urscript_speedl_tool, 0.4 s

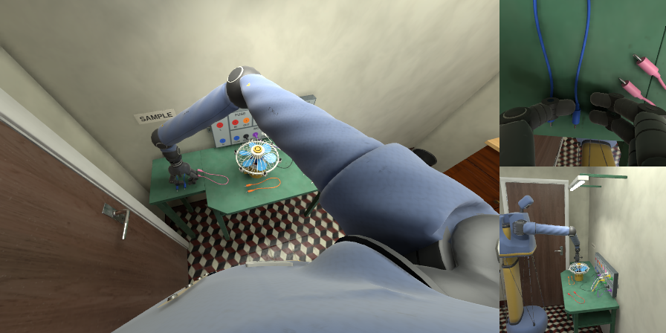R -377 852 521, -2 100 -5, 96 3 27, 21, tips 0 -23 158, 15 21 160, -15 21 160. Base. Head -12 53. Camera 855, 0 80 60, 100 0 0

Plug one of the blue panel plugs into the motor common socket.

speedl(in_tool([-0.001, 0.007, 0.002, -0.04, 0.01, 0.00]), a=5)
rq_move(220)
set_thumb([0.000, 0.000, 0.000])
set_index([0.000, 0.000, 0.000])
set_middle([0.000, 0.000, 0.000])
set_base([0.000, 0.000, -0.002])
set_head([0.00, 0.00])
